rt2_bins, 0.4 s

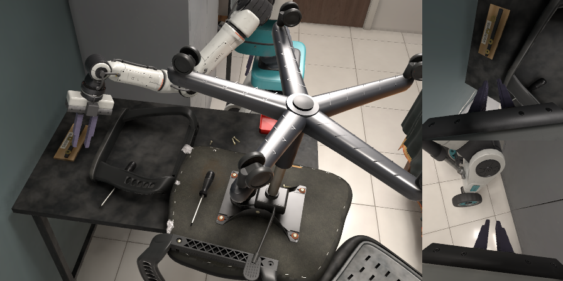R 87 -365 449, 16 24 -96, 94 -34 8, 18. L 515 650 866, 25 32 -91, -79 -47 -38, 26. Base. Camera -44 1501 1845, 12 -69 -72, -98 -19 2

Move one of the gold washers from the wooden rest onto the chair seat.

0 128 128 128 128 128 128 220 160 101 118 96 114 175 203 128 128 128
